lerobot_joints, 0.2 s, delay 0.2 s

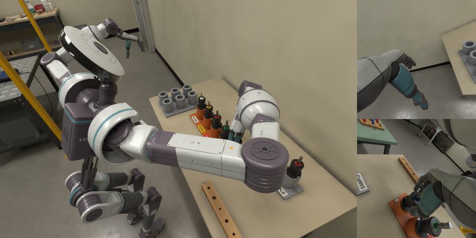R joints 140 67 -114 110 114 -113 -146, 532 -420 166, 0 0 -100, -98 -17 0, 56, tips 21 20 153, 34 95 154, 9 96 155. L joints 98 96 -49 110 88 -71 16, 603 587 330, 0 0 -100, -100 0 0, 119, tips 22 14 152, 30 -130 154, 6 -130 154. Torso joints 385. Camera -47 -740 916, 44 59 -68, 74 -66 -10
{"right_j1.pos": 139.7, "right_j2.pos": 67.4, "right_j3.pos": -113.7, "right_j4.pos": 110.5, "right_j5.pos": 114.4, "right_j6.pos": -113.0, "right_j7.pos": -146.2, "right_grip.pos": 47, "right_thumb_x.pos": 21.4, "right_thumb_y.pos": 19.6, "right_thumb_z.pos": 153.0, "right_index_x.pos": 34.0, "right_index_y.pos": 95.3, "right_index_z.pos": 154.1, "right_middle_x.pos": 9.0, "right_middle_y.pos": 95.9, "right_middle_z.pos": 154.5, "left_j1.pos": 98.3, "left_j2.pos": 95.8, "left_j3.pos": -49.4, "left_j4.pos": 109.8, "left_j5.pos": 88.4, "left_j6.pos": -70.5, "left_j7.pos": 16.3, "left_grip.pos": 100, "left_thumb_x.pos": 21.6, "left_thumb_y.pos": 13.5, "left_thumb_z.pos": 151.9, "left_index_x.pos": 29.9, "left_index_y.pos": -129.7, "left_index_z.pos": 153.6, "left_middle_x.pos": 5.8, "left_middle_y.pos": -130.2, "left_middle_z.pos": 154.5, "t1.pos": 385.2}

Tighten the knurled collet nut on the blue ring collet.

{"right_j1.pos": 139.6, "right_j2.pos": 67.6, "right_j3.pos": -113.6, "right_j4.pos": 110.2, "right_j5.pos": 115.2, "right_j6.pos": -112.5, "right_j7.pos": -144.5, "right_grip.pos": 36, "right_thumb_x.pos": 21.5, "right_thumb_y.pos": 26.3, "right_thumb_z.pos": 153.0, "right_index_x.pos": 34.0, "right_index_y.pos": 88.8, "right_index_z.pos": 154.1, "right_middle_x.pos": 8.9, "right_middle_y.pos": 87.4, "right_middle_z.pos": 154.5, "left_j1.pos": 98.3, "left_j2.pos": 95.8, "left_j3.pos": -49.5, "left_j4.pos": 109.8, "left_j5.pos": 88.4, "left_j6.pos": -70.5, "left_j7.pos": 16.3, "left_grip.pos": 100, "left_thumb_x.pos": 21.6, "left_thumb_y.pos": 13.5, "left_thumb_z.pos": 151.9, "left_index_x.pos": 29.9, "left_index_y.pos": -129.7, "left_index_z.pos": 153.6, "left_middle_x.pos": 5.8, "left_middle_y.pos": -130.2, "left_middle_z.pos": 154.5, "t1.pos": 385.2}
